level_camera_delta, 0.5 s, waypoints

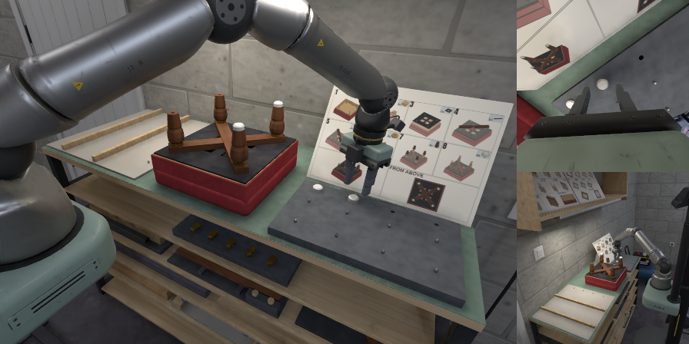R 252 387 608, 0 100 0, 51 0 -86, 48. Base. Camera 457, 1 51 86, 100 -2 0

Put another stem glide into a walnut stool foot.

R499534500
